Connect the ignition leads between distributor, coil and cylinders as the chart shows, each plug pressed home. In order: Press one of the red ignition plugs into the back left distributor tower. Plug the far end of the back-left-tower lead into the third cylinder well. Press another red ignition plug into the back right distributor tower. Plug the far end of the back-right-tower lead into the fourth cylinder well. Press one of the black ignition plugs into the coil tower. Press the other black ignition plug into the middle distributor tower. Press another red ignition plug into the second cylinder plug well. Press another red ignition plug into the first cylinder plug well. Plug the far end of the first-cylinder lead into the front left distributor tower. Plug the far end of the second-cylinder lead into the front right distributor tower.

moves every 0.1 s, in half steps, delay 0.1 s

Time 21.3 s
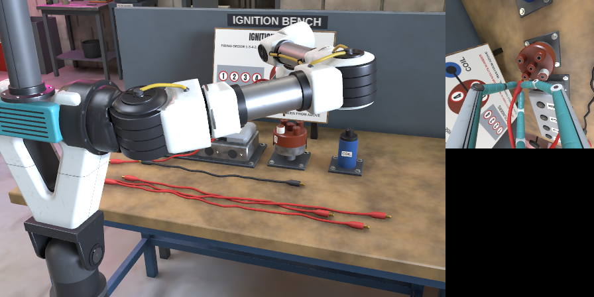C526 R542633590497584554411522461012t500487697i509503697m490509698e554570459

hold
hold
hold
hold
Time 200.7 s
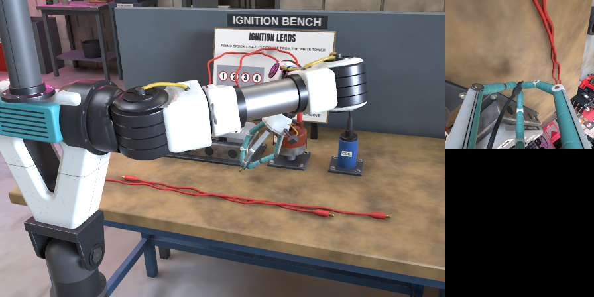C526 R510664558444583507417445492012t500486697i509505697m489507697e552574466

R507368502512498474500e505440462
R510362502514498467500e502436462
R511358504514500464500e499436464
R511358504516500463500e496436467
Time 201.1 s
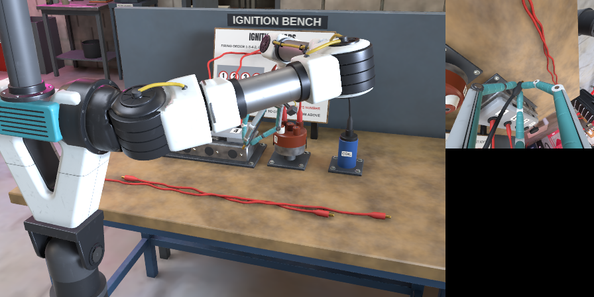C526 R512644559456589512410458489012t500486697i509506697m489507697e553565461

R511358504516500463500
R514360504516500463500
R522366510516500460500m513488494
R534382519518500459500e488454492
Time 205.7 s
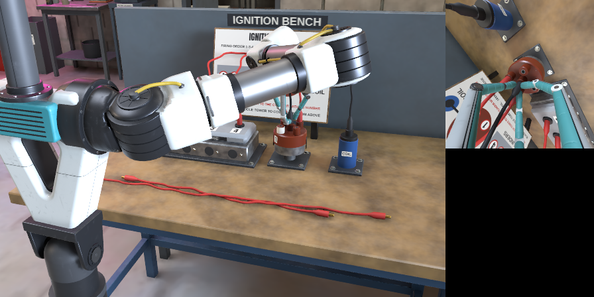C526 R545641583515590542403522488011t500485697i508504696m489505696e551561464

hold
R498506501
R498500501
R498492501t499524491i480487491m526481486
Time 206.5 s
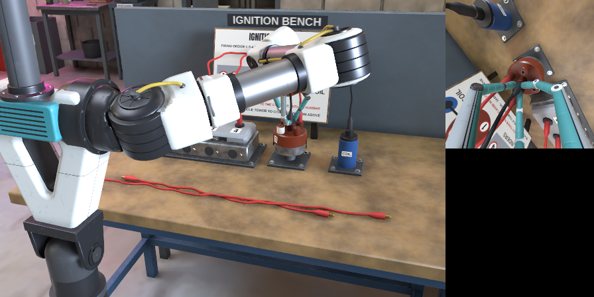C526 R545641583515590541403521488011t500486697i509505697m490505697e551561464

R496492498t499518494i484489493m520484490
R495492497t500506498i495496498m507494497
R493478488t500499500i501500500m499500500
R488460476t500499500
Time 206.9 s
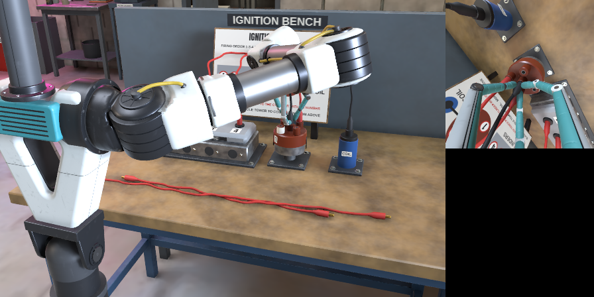C526 R545641583514590541403521488012t500486697i509505697m489506697e551561464

R481440456t500498500i502501500m498500500
R471432435m499500499e510482444
R460430419498502501500t500498500i505503500m497502500e511482433
R444434411497506505500t500498501i506504501m496503501e510482431
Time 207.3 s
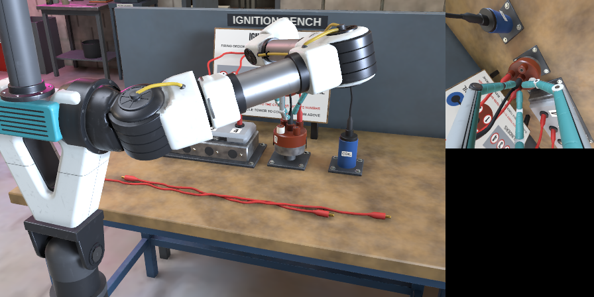C526 R543634578515590542403521488016t500483698i511506697m487507697e553559459

R418452425492514515500t500497501i506504502m496503502
R394472448488522523500m497502502
R377494475483528530500t500498501m498501501
R371506493481530534500e481474555
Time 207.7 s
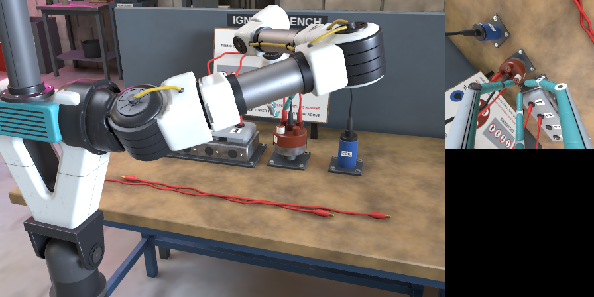C526 R532625566512592539401515494027t500480699i518510699m483510699e553555451

R371512499481532537500e479478559
R371512502483532535500i501501500e478478558
R371514502483532535500
R371516502483532535500
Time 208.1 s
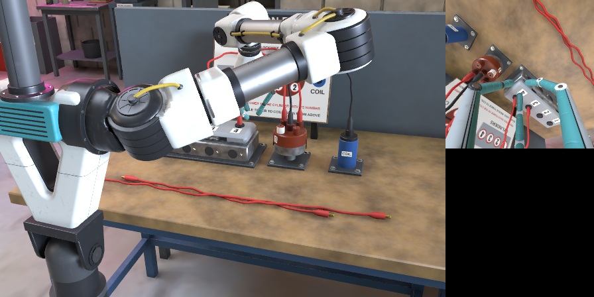C526 R512627564500596529401497510029t500479699i518510699m482510699e550551461

R371516502484532537500
R372516500484532537500e482504550
R372516500484532537500e480502548
R372516500483532535500e480506548
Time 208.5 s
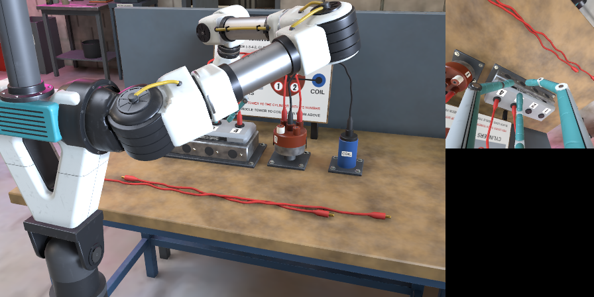C526 R491630564486597521406480529030t500479699i519511699m482510699e546550470

R372516500483532535500e482512547
R372518500484532537500e482514544
R372518500484532537500e484514540
R372518498484532537500
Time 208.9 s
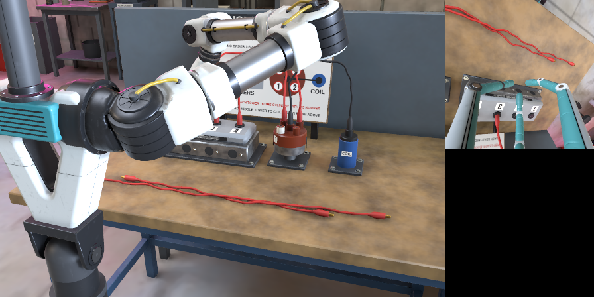C526 R470633564471594516418467547030t500479699i519511699m482510699e542551478

R371518499484532537500
R372518498484532537500
R371518499484532537500e482528541
R371520499484532537500e479524541
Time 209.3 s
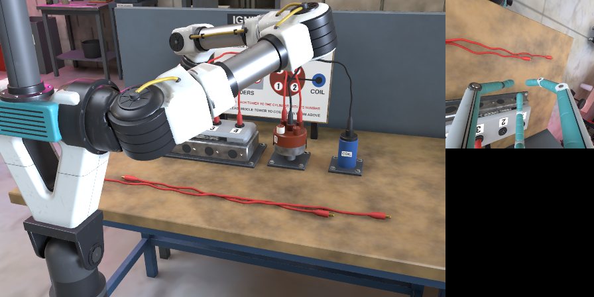C526 R449636564455588514436457564030t500479699i519511699m482510699e539553486

R370524497484534537500e475524545
R368528496484534537500e472522544
R368538496486532536500
R368546496484532534500
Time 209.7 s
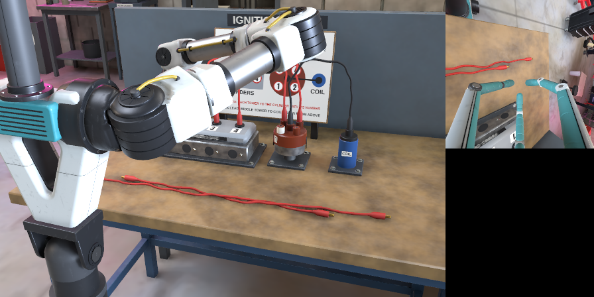C526 R428639565442580516458453578030t500479699i519511699m482510699e535556493

R370558497486530533500
R371566496487528532500
R376574492489524530500
R383580491489522527500
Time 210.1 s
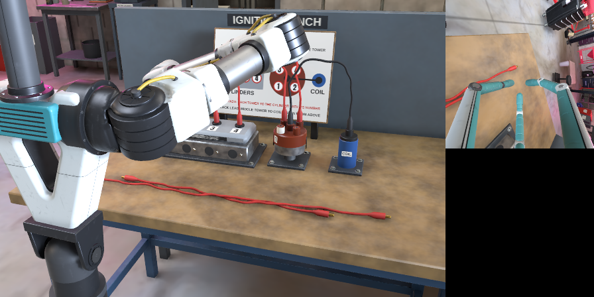C526 R407647565432570521480455587030t500479699i519511699m482510699e527562503

R397578493491518523500
R415574496494516518500
R433560499496512514500
R452548499498510510500
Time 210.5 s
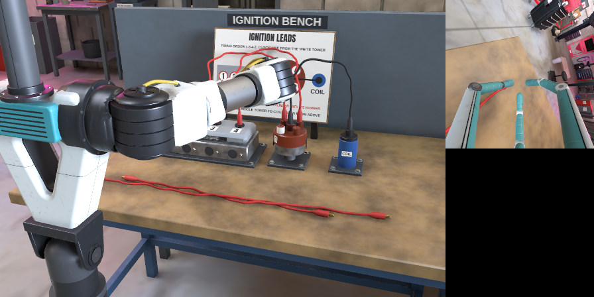C526 R389659564426562524494459591030t500479699i519511699m482510699e523589509

R470528499
R484514500
hold
R496500498
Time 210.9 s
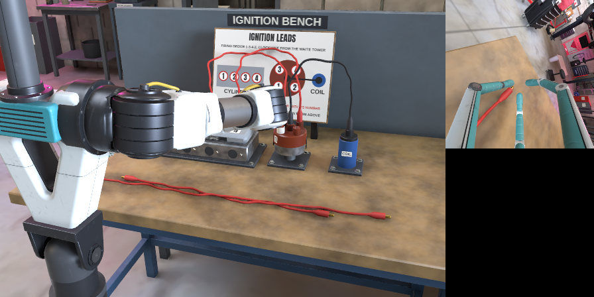C526 R383665564424560526500460592030t500479699i519511699m482510699e520603508

hold
hold
R503506497
R509514498
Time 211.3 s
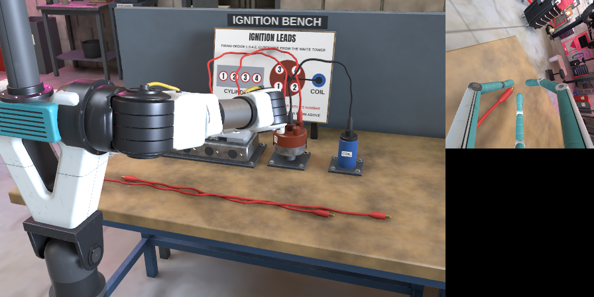C526 R383665564424560526500460591030t500479699i519511699m482510699e519603508

R516524497501502502500
R519532497
R517538499
R512538498
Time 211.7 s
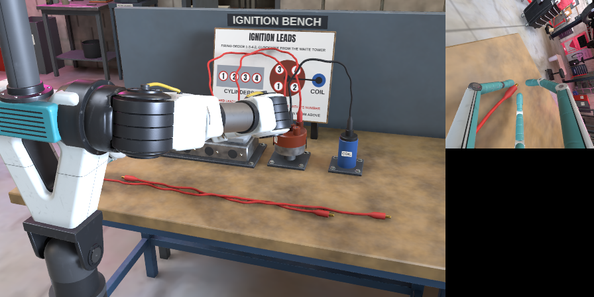C526 R386669564424559527501459591030t500479699i519511699m482510699e521606506

R506534498
R503528497
R500518497
hold
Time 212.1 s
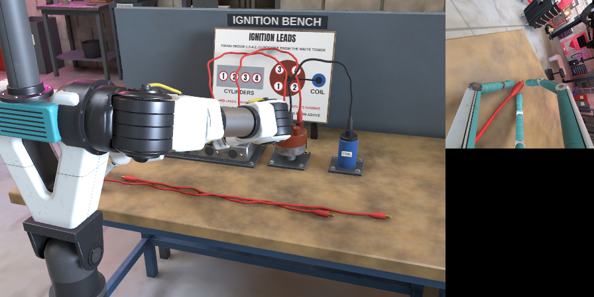C526 R387673564423558527501459591028t500481699i519511699m482510699e521609504

Rt500500501i498499500m501499500
Rt500502500i495497499m504497499
Rt500508498i487493496m512492496
Rt500513496i480489493m519488493
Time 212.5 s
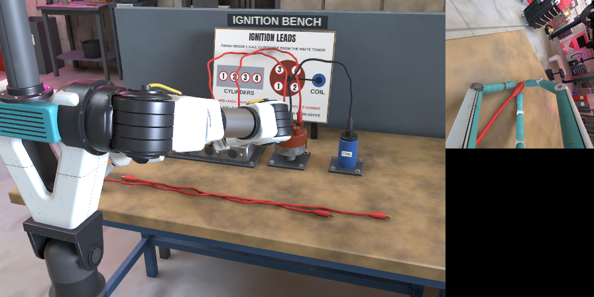C526 R387674564423558527501459591021t500485698i515509699m486510698e521610504

Rt500507498i490494496m511492496
Ri494497498
Rt500510497i488494496m514488494
Rt500511496i487493495m515487493
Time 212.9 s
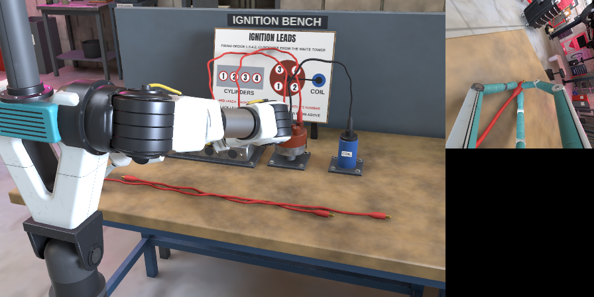C526 R387674564423558527501459591013t500487697i510505697m489509698e521610504

hold
hold
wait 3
Ri487494495m514486494
hold
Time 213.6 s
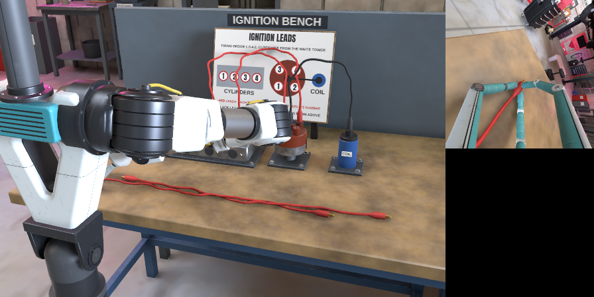C526 R387674564423558527501459591012t500487697i510505697m489509698e521610504

hold
hold
R498490501
R500474503t500511497m514485493
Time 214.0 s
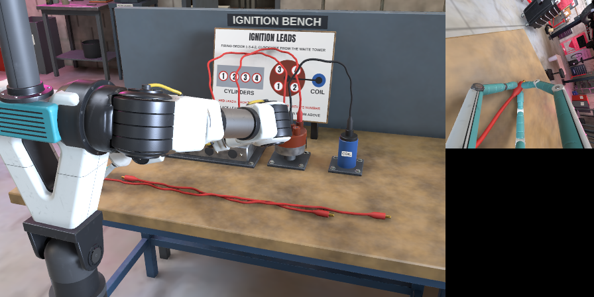C526 R387674564423558527501459591012t500487697i510505697m489509698e521610504

R504448505499498496500e509436516
R507426505501496492500t500506498i497499499m509489495e508402525
R517410511502492480500t500507498i498500500e501348538
R527404519504488471500
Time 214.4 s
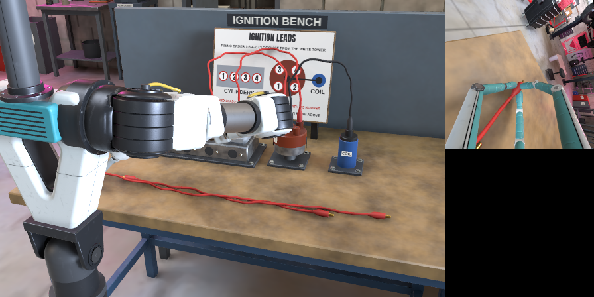C526 R388668565424559527500459591011t500486698i507504696m488507698e522604505

R538406526505482462500t500509497i497499499m510489495
R543412529505480456500t500508497i498499499m509490495
R547418531505480454500t500510497i496498499m511489495
R547422531505480454500t500512496i494497498m513487493
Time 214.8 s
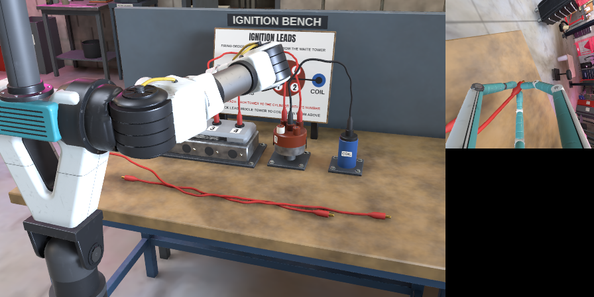C526 R394655568433571523486458589012t500486698i507504696m487507698e519573512

R547428531505480454500t500513495i492495497m515486492
R548436533505480454500
R552444534505480454500
R555450535505480454500t500510497i496498499m512487494
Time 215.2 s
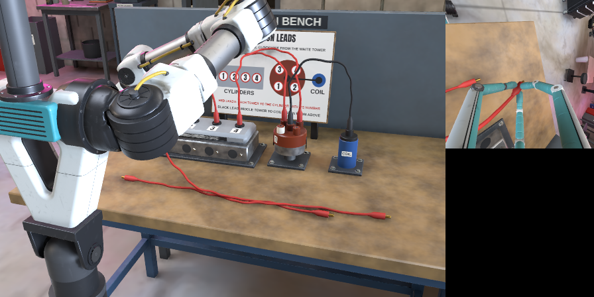C526 R403644574450584520466460585011t500486697i507504696m488507698e511549512

R558458538505480454500t500508498i499500500m509489495
R562466539505480454500
R564472542505480454500i500499500e455464506
R569478544505480454500e454468507
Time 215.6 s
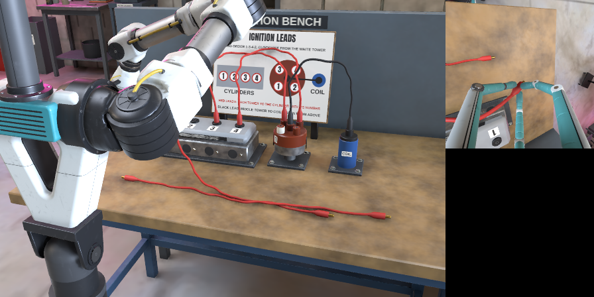C526 R414638580470594518448468579012t500486698i507504696m487507698e504542513

R570482546505482454500e454472507
R570486546507482455500e457476508
R571488547507482455500
R573488546507480455500
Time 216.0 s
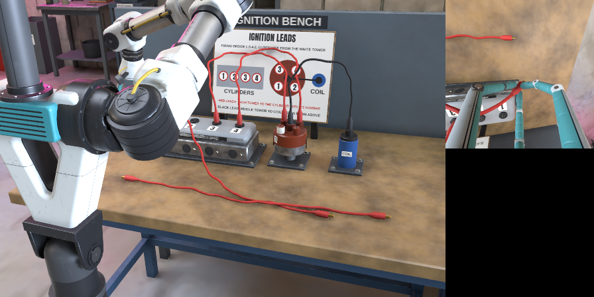C526 R427636587492598519434480572012t500485698i508504696m487506698e497537514

R571486544505480454500t499510497i500500501
R571488544505480454500
R571490544507480452500e458490509
R574492548508480454500e461494509
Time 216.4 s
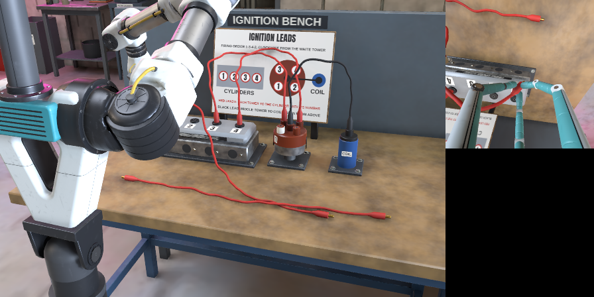C526 R440634595513597523423495564013t500486698i508504697m487507698e491535515

R579500551508480457500e466502513
R583510555508482460500e474514516
R580522555504486465500e481524518
R572528552505488472500e488532520
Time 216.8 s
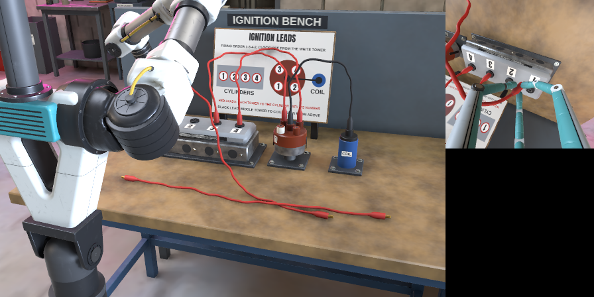C526 R454634603532590529417512555013t500486698i509504697m487507698e486534517

R556526542505492481500
R540522532502494487500t499509497m511490495e507536515
R525512521e509528511
Re509522508
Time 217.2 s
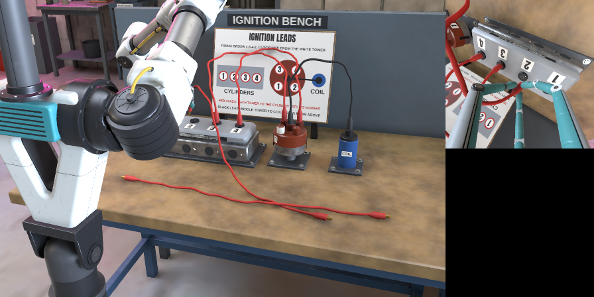C526 R465638611542585532417522551013t500486698i509504697m487507698e485539519

hold
R499498498502500499500i492496497m514493496
hold
hold
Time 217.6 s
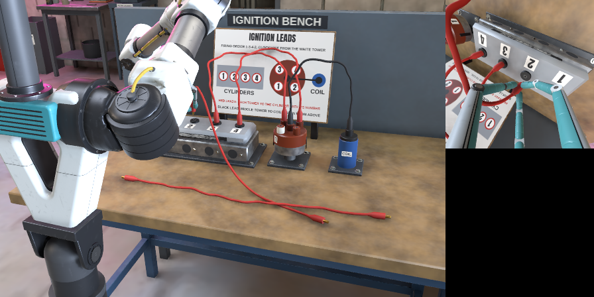C526 R467639613542584533417522550012t500486698i508504697m487507698e486541520

hold
hold
hold
hold
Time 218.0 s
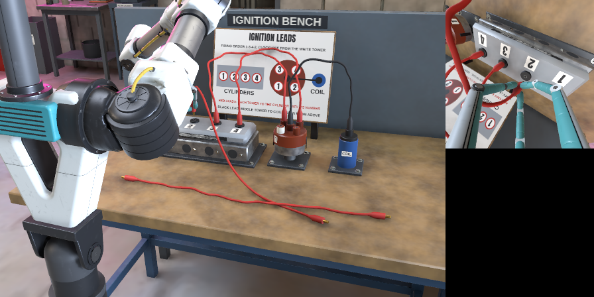C526 R467639613543584533417522550011t500487698i508503697m488508699e486541520

hold
hold
hold
hold
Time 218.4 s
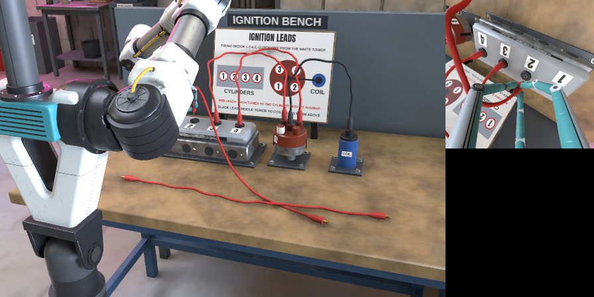C526 R467639613543584533417522551011t500487698i508503697m488509698e486541520

hold
hold
hold
hold
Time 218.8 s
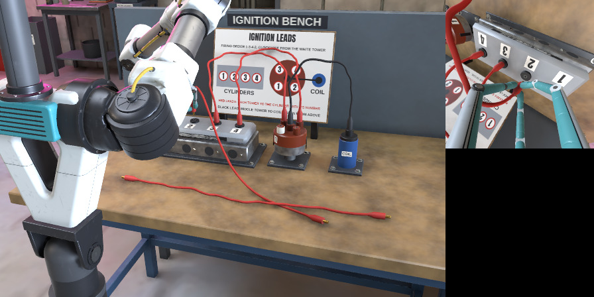C526 R467639613543584533417522551011t500487698i508503697m488509698e486541520

hold
hold
hold
hold
